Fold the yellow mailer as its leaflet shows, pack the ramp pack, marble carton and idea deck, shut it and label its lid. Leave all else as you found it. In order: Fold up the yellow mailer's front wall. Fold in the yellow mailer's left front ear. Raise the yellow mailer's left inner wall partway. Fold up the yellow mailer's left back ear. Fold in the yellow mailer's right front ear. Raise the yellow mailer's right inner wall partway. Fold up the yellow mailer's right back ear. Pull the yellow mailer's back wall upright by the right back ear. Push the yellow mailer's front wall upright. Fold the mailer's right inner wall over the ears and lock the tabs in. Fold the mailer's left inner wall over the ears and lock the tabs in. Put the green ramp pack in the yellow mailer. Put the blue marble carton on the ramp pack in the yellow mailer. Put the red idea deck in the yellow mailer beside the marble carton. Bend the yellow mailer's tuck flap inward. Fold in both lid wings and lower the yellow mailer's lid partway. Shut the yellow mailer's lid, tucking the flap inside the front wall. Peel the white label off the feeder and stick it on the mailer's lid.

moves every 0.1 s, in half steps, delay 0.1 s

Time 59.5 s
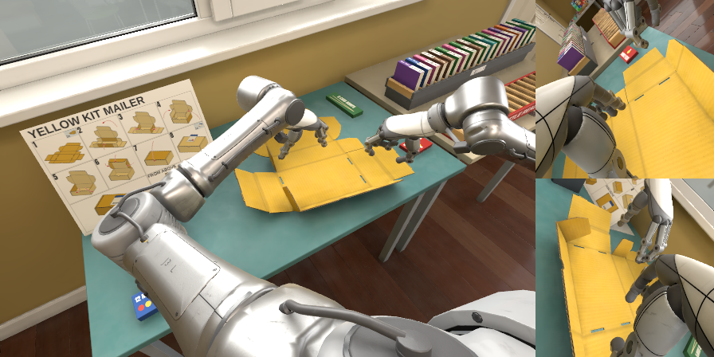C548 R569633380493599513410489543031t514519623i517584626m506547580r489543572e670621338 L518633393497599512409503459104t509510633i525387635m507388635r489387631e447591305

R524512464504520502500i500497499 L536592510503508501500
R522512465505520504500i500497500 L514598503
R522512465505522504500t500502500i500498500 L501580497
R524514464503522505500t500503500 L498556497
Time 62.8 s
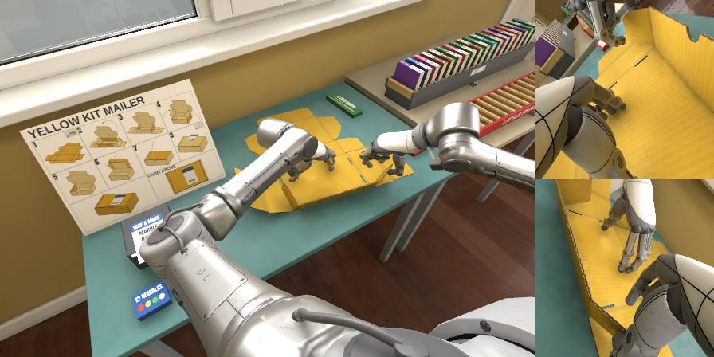C548 R569651388500599511412495547025t515522622i517579624m507547580r489544572e668626334 L524660396497599515407503463104t508512632i525388635m505382635r489387631e458605306

R469488504495462493500t500502500 Li500503501m502505501
R468490500495462493500 Lt502486504i500504501m502506501
R468492495497462492500t500503500 Lt502485504i500506502m502506501
R467494491498462494500 Li499507502m502507501
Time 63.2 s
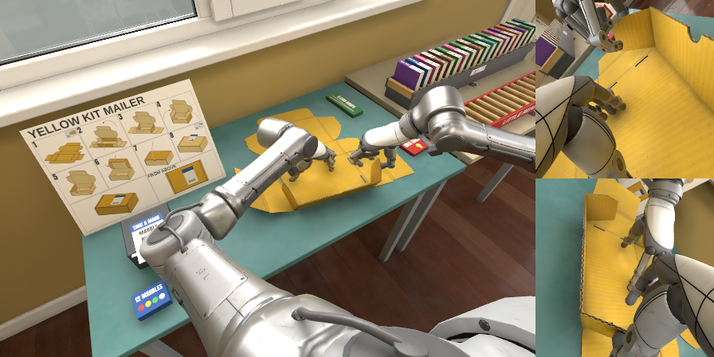C548 R563648388503600509402501521025t515522623i517579624m507547580r489544572e665617346 L524660396498599515407503463104t508512632i525388635m506383635r489387631e458605306

R467496486498462494500t500502499 Lt502484504i499509502m501507501
R466498482499462491500 Li499510502m501508501
R463500474500462493500 Lt502483504i499511502
R461504468500466493500 Li499512503m501507501
